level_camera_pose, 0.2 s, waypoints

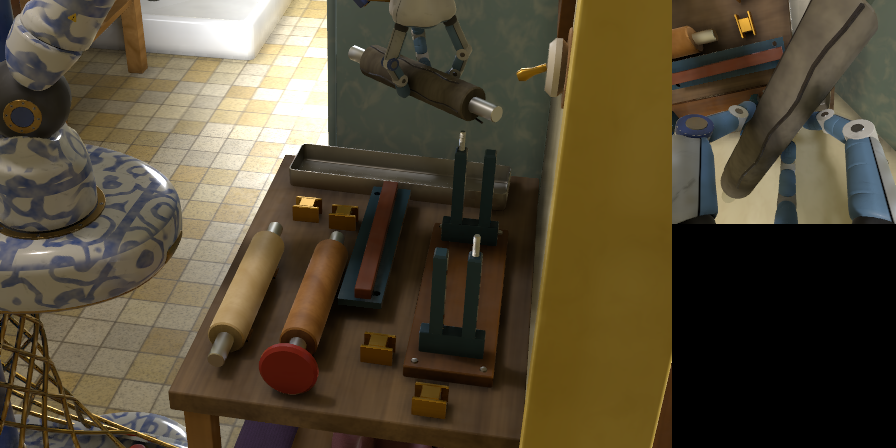R 124 608 1309, 10 100 3, 79 -9 61, 47, tips 0 -40 147, 20 18 144, -20 18 144. Base. Camera 840, 0 55 84, 100 0 0
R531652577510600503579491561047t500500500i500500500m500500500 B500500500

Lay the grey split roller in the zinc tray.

R528663591505600503558495581032t500518495i496491497m504491497
